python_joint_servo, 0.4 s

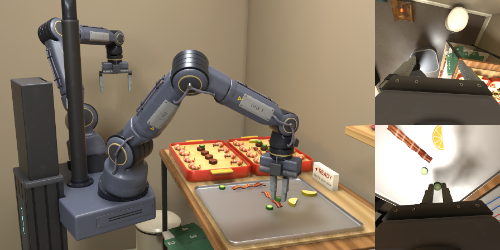R joints 64 25 36 91 -37 61 -41, 390 -503 79, 0 0 -100, 42 -91 0, 20. L joints -10 -7 -31 95 -23 84 54, 310 431 265, 0 0 -100, 96 -27 0, 110. Torso joints 518. Base. Camera -488 -1330 601, 54 80 -25, 83 -56 0
right.servo_j([1.111, 0.443, 0.628, 1.592, -0.638, 1.072, -0.708])
right.gripper.move(0.020)
left.servo_j([-0.168, -0.126, -0.542, 1.661, -0.394, 1.460, 0.945])
left.gripper.move(0.110)
torso.move(0.518)
base.move(0.000, 0.000, 0.000)

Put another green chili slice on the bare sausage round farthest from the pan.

right.servo_j([0.914, 0.374, 0.650, 1.744, -0.643, 1.074, -0.436])
right.gripper.move(0.018)
left.servo_j([-0.169, -0.127, -0.542, 1.660, -0.394, 1.462, 0.945])
